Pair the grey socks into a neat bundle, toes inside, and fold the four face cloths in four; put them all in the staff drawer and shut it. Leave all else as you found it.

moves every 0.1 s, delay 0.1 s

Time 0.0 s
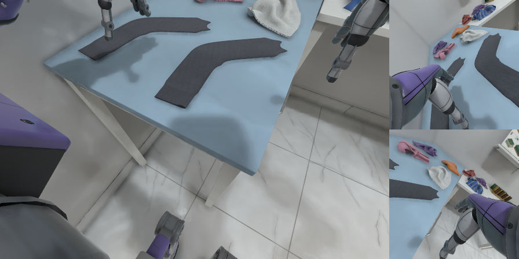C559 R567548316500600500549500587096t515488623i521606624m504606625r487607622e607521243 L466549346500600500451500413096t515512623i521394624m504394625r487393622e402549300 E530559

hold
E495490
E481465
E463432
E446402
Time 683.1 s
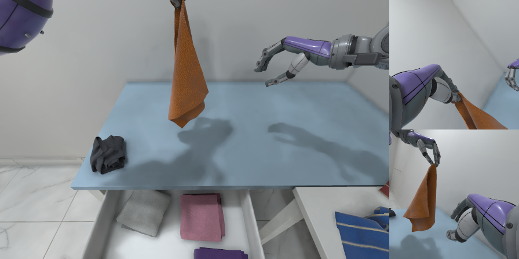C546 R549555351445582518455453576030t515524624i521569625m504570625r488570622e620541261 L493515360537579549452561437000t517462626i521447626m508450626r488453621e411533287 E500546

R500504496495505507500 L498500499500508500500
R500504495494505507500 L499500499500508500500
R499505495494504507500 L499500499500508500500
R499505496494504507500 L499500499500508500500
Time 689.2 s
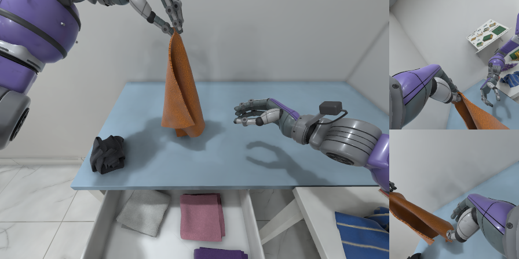C546 R532574334408534519522505597030t515524624i521569625m504570625r488570622e624553248 L491528353562579501421562499000t518462626i521447626m508451626r488453621e425540294 E500546

hold
hold
hold
hold
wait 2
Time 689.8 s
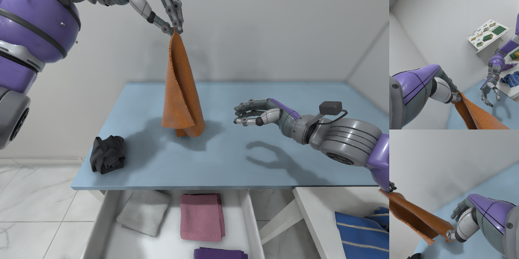C546 R532574334408534519522505597030t515524624i521569625m504570625r488570622e624553248 L491528353562579501421562499000t518462626i521447626m508451626r488453621e425540294 E500546

hold
hold
hold
hold
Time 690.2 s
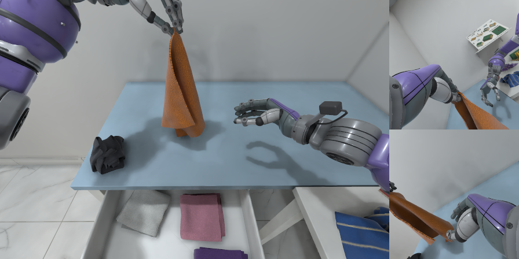C546 R532574334408534519522505597030t515524624i521569625m504570625r488570622e624553248 L491528353562579501421562499000t518462626i521447626m508451626r488453621e425540294 E500546

hold
hold
hold
hold
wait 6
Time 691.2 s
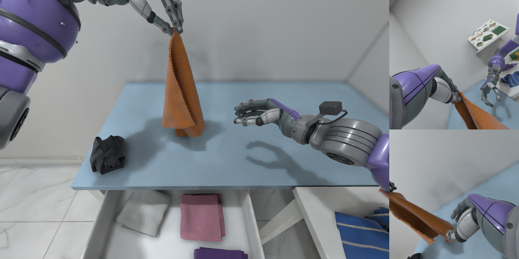C546 R532574334408534519522505597030t515524624i521569625m504570625r488570622e624553248 L491528353562579501421562499000t518462626i521447626m508451626r488453621e425540294 E500546

hold
hold
hold
hold
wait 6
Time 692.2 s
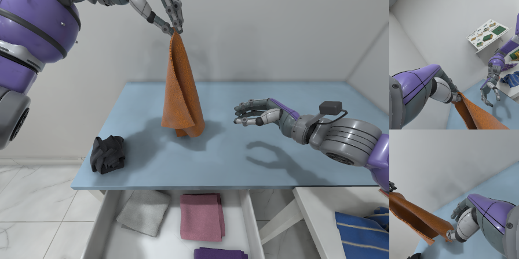C546 R532574334408534519522505597030t515524624i521569625m504570625r488570622e624553248 L491528353562579501421562499000t518462626i521447626m508451626r488453621e425540294 E500546

hold
hold
hold
hold
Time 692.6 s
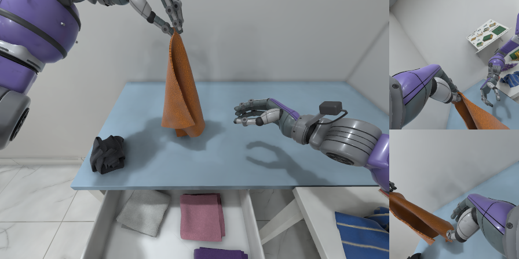C546 R532574334408534519522505597030t515524624i521569625m504570625r488570622e624553248 L491528353562579501421562499000t518462626i521447626m508451626r488453621e425540294 E500546

hold
hold
hold
hold
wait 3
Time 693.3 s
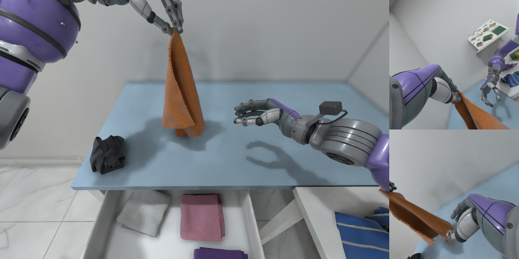C546 R532574334408534519522505597030t515524624i521569625m504570625r488570622e624553248 L491528353562579501421562499000t518462626i521447626m508451626r488453621e425540294 E500546

hold
hold
hold
hold
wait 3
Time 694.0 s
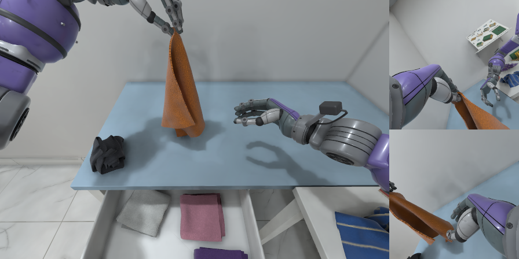C546 R532574334408534519522505597030t515524624i521569625m504570625r488570622e624553248 L491528353562579501421562499000t518462626i521447626m508451626r488453621e425540294 E500546

hold
hold
hold
hold
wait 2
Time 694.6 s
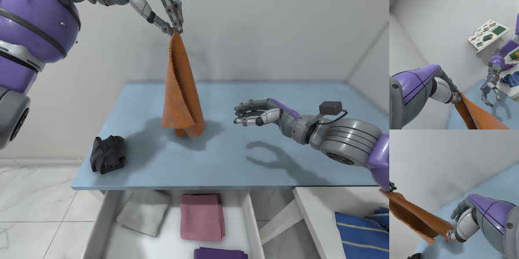C546 R532574334408534519522505597030t515524624i521569625m504570625r488570622e624553248 L491528353562579501421562499000t518462626i521447626m508451626r488453621e425540294 E500546

hold
hold
hold
hold
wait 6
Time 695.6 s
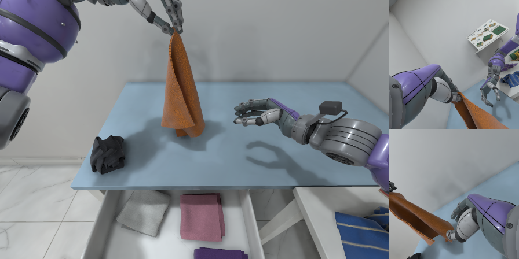C546 R532574334408534519522505597030t515524624i521569625m504570625r488570622e624553248 L491528353562579501421562499000t518462626i521447626m508451626r488453621e425540294 E500546

hold
hold
hold
hold
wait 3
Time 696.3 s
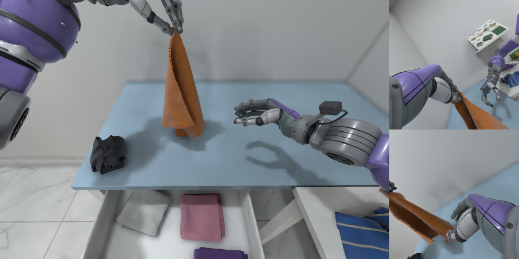C546 R532574334408534519522505597030t515524624i521569625m504570625r488570622e624553248 L491528353562579501421562499000t518462626i521447626m508451626r488453621e425540294 E500546

hold
hold
hold
hold
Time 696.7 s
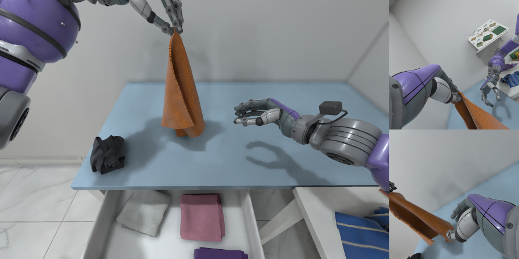C546 R532574334408534519522505597030t515524624i521569625m504570625r488570622e624553248 L491528353562579501421562499000t518462626i521447626m508451626r488453621e425540294 E500546

hold
hold
R495501501499499500500t500497500i500503500m500503500r500503500
R488502501498498500500
R481503503497496499500m500502500
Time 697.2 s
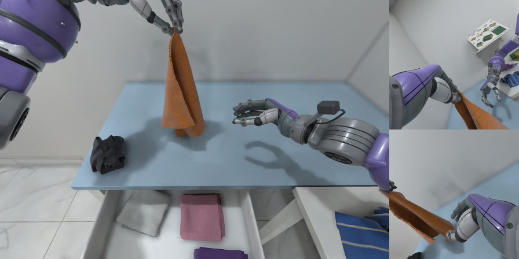C546 R530574334407534517520507598034t515522624i521572625m504572625r488572622e623553249 L491528353562579501421562499000t518462626i521447626m508451626r488453621e425540294 E500546

R476504504496494498500
R470505505496493497500
R467506504495493497500e485501530
R468505504495493497500
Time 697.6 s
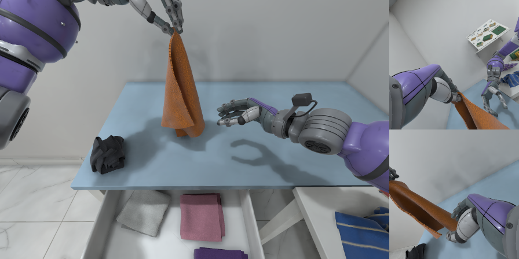C546 R518577335408538505511512599036t515522624i521572625m504572625r488573622e617555260 L491528353561579501421561499000t518462626i521447626m508451626r488453621e425540294 E500546

R472504504495494497500
R480503503496495498500 L500500500
R486502502498496499500
R493501501
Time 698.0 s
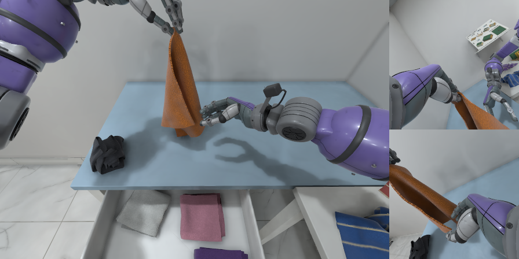C546 R508578336409541496504518598036t515522624i521572625m504572625r488573622e612555269 L491528353561579501421562499000t518462626i521447626m508451626r488453621e425540294 E500546

hold
hold
hold
hold
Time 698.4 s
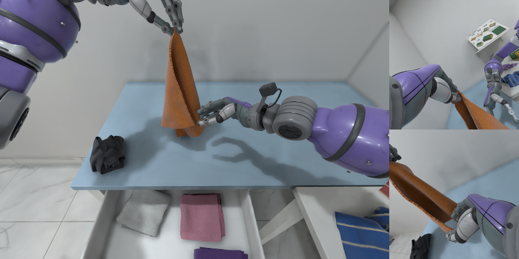C546 R508578336409541496503518598036t515522624i521572625m504572625r488573622e611555269 L491528353562579501421562499000t518462626i521447626m508451626r488453621e425540294 E500546

hold
hold
hold
hold
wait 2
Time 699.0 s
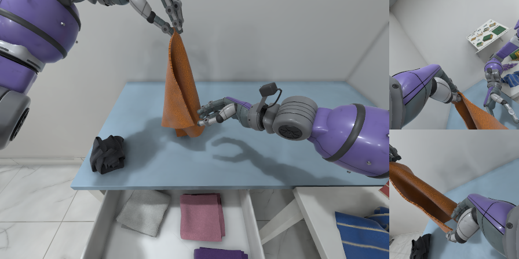C546 R508578336409541496503518598036t515522624i521572625m504572625r488573622e611555269 L491528353562579501421562499000t518462626i521447626m508451626r488453621e425540294 E500546

hold
hold
hold
hold
hold
